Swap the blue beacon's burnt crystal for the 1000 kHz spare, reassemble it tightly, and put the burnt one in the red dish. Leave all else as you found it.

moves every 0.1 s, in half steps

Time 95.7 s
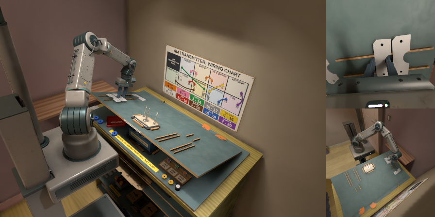C534 R442688556476594477429467438029e413585508

hold
R500500500500500500494
hold
hold
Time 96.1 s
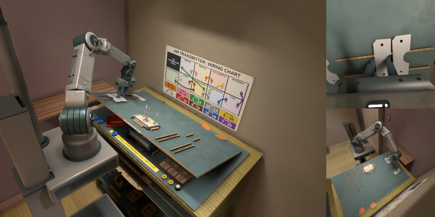C534 R442688556476594477429467438029e413585508

hold
R504494501
R507484504
R510466508
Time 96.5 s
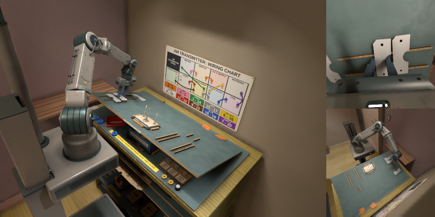C534 R443686556476594477429467438029e413585508

R506452509500498500500
R484450512501486498500
R457456518505472495500
R416462528509448494500
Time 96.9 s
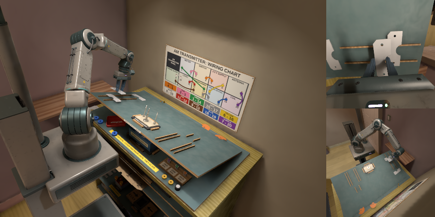C534 R438677560482595476437470428029e411581505

R384462540515426492500
R355464549519406493500
R336466555521396495500
R328470557522392499500e427500478
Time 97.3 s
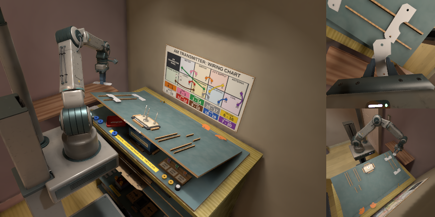C534 R408670570500599483496483401029e397578500

R329472559523394503500
R340476554520402506500
R359480548516414508500
R395486535512436509500
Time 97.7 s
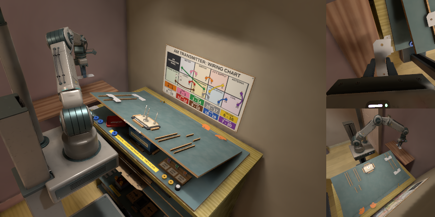C534 R376665581502600497559496419029e386581498

R431494522508458506500
R467516510503478503500
R488544503
R500578502500500502500
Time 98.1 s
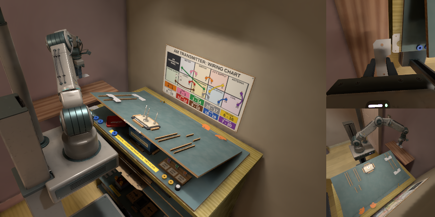C534 R370670583500600499570499429029e385584500

R502608500
R502628500
R500634500
R500626500
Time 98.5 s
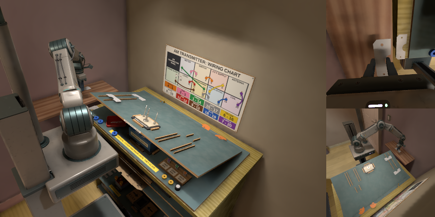C534 R370696583500600499570500428029e383594506

R502612501e488560526
R502590501
R500568500
R500536500
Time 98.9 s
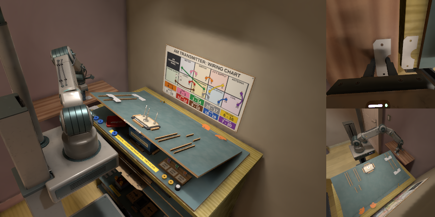C534 R370713583500600499570500428029e381605511

R500512500
hold
hold
R500510500
R500514500
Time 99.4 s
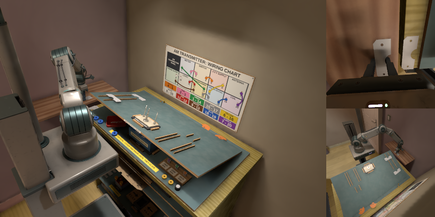C534 R370713583500600500570499428029e381605511

R500518500
R500502500500500500500
hold
hold
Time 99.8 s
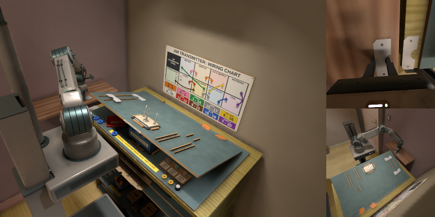C534 R370713584501600500570499428029e380605511

hold
hold
hold
R500500500
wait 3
R500500500500500500510
R500500500500500500508
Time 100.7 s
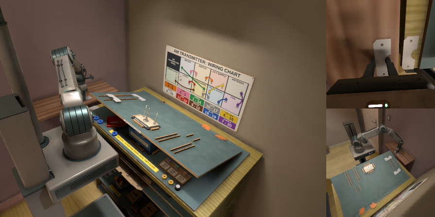C534 R370713584501600500570499428039e380605511

hold
hold
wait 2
R501472498
R501438498500500502500
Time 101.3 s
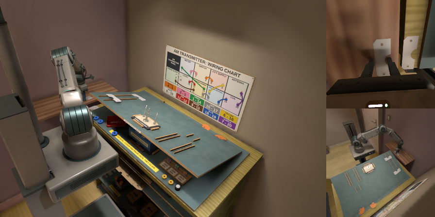C534 R370712584501600499570499428037e381604510

R501396498
R501368498
R500344498
R500338498
